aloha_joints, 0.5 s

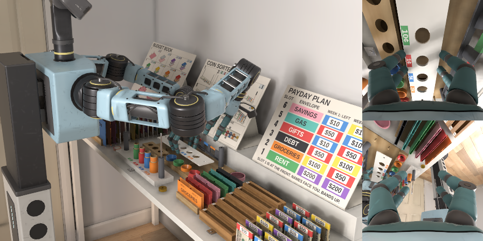R joints 86 64 -75 91 -66 105 -7, 438 -291 252, -27 33 -90, -77 -64 0, 59, tips 19 -38 131, 19 38 131, -19 38 131, -19 -38 131. L joints 83 14 -104 67 -90 72 54, 535 53 47, 0 0 -100, 100 -1 0, 62, tips 19 38 131, 19 -39 131, -19 -39 131, -19 39 131. Torso joints 712. Base. Camera -395 -1441 788, 49 80 -34, 85 -52 0
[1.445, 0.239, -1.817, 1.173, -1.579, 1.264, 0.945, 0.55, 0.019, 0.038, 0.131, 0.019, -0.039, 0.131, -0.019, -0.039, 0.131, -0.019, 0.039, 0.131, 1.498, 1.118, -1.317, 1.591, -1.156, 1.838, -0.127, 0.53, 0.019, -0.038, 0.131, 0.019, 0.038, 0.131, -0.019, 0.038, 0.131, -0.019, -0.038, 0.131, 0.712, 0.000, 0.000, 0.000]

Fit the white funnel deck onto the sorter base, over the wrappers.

[1.632, 0.453, -1.756, 1.684, -1.534, 1.403, 1.217, 0.42, 0.019, 0.016, 0.127, 0.019, -0.005, 0.123, -0.019, -0.004, 0.123, -0.019, 0.004, 0.122, 1.498, 1.119, -1.317, 1.590, -1.157, 1.837, -0.128, 0.53, 0.019, -0.038, 0.131, 0.019, 0.038, 0.131, -0.019, 0.038, 0.131, -0.019, -0.038, 0.131, 0.712, 0.000, 0.000, 0.000]
